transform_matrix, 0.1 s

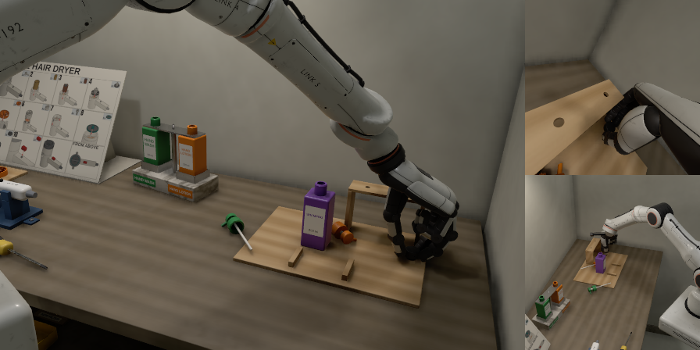R 829 -214 852, 0 0 -100, 71 -70 0, 19, tips 22 46 176, 33 86 179, 9 87 178, -15 60 80, -31 59 73. Base. Camera 61 -552 1306, 67 65 -37, 71 -71 4
matrix: 0.705 0.710 0.002 0.829 0.710 -0.705 0.003 -0.214 0.004 -0.001 -1.000 0.852; gripper: 0.019; thumb: 0.022 0.046 0.176; index: 0.033 0.086 0.179; middle: 0.009 0.087 0.178; ring: -0.015 0.060 0.080; little: -0.031 0.059 0.073
base: 0.000 0.000 0.000

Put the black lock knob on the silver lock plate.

matrix: 0.705 0.710 0.002 0.828 0.710 -0.705 0.003 -0.214 0.004 -0.001 -1.000 0.856; gripper: 0.004; thumb: 0.022 0.056 0.173; index: 0.032 0.080 0.177; middle: 0.009 0.083 0.176; ring: -0.015 0.061 0.080; little: -0.031 0.060 0.072
